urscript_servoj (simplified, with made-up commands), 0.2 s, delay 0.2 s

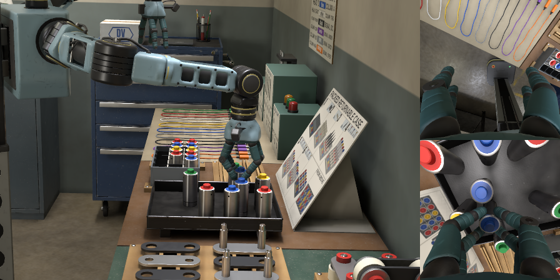R joints 57 90 -66 86 -89 81 36, 401 -562 115, 0 0 -100, -76 65 0, 10, tips 19 -13 130, 19 13 131, -19 15 131, -19 -15 131. L joints 124 41 -104 95 -64 97 -37, 466 171 337, 0 0 -100, 0 -100 0, 112, tips 19 66 131, 19 -66 131, -19 -66 131, -19 66 131. Torso joints 701. Base. Camera -364 -1911 603, 44 86 -26, 90 -44 3
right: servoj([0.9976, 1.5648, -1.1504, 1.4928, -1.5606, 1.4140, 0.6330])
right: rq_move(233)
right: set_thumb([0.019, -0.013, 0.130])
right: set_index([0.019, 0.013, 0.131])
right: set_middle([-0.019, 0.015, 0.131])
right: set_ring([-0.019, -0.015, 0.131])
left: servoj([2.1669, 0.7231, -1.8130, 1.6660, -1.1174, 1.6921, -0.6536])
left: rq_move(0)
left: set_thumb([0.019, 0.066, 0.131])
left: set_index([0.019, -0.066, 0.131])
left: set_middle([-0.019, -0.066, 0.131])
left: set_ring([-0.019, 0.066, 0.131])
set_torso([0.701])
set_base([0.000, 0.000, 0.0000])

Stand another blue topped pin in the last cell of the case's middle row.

right: servoj([1.1158, 1.6255, -0.9943, 1.6789, -1.5325, 1.6841, 0.7307])
right: rq_move(255)
right: set_thumb([0.018, -0.003, 0.126])
right: set_index([0.019, -0.006, 0.122])
right: set_middle([-0.019, -0.003, 0.123])
right: set_ring([-0.019, 0.005, 0.122])
left: servoj([2.1672, 0.7275, -1.8133, 1.6700, -1.1182, 1.6913, -0.6540])
set_base([0.000, 0.000, -0.0002])
